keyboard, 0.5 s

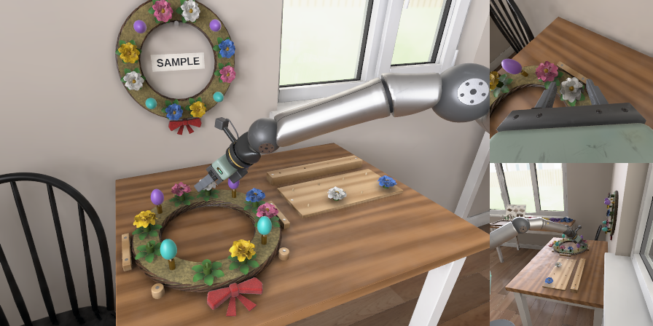R -98 391 679, -64 69 34, 48 1 88, 58. Base. Camera 454, 0 45 89, 100 0 0

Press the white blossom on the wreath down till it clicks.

> d1 r22
